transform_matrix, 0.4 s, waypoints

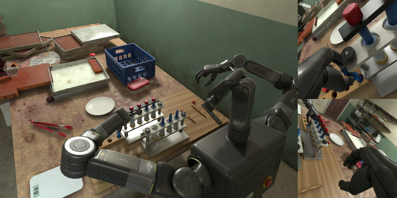R 501 -293 271, 23 25 -94, 63 70 34, 35, tips 15 21 125, 23 72 125, 6 72 125, -10 40 66, -21 39 60. L 579 225 100, 5 0 -100, -100 4 -5, 11, tips 15 -33 124, 24 -60 125, 6 -60 125, -10 -41 66, -21 -39 59. Base. Camera -122 467 886, 66 -42 -62, -53 -85 1
right matrix: -0.743 0.629 0.229 0.501 0.670 0.698 0.253 -0.293 -0.001 0.341 -0.940 0.271; gripper: 0.035; thumb: 0.015 0.021 0.125; index: 0.023 0.072 0.125; middle: 0.006 0.072 0.125; ring: -0.010 0.040 0.066; little: -0.021 0.039 0.060
left matrix: -0.041 -0.998 0.050 0.579 -0.999 0.041 0.003 0.225 -0.005 -0.050 -0.999 0.100; gripper: 0.011; thumb: 0.015 -0.033 0.124; index: 0.024 -0.060 0.125; middle: 0.006 -0.060 0.125; ring: -0.010 -0.041 0.066; little: -0.021 -0.039 0.059
base: 0.000 0.000 0.000

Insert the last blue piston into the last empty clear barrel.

right matrix: -0.743 0.630 0.228 0.502 0.670 0.698 0.252 -0.293 -0.001 0.340 -0.940 0.271; thumb: 0.014 0.021 0.125; middle: 0.007 0.073 0.125; ring: -0.010 0.040 0.067; little: -0.021 0.039 0.059
left matrix: -0.041 -0.998 0.050 0.579 -0.999 0.041 0.003 0.225 -0.005 -0.050 -0.999 0.116; gripper: 0.000; thumb: 0.019 -0.067 0.108; index: 0.021 -0.043 0.118; middle: 0.005 -0.044 0.117; ring: -0.010 -0.041 0.063; little: -0.020 -0.039 0.056
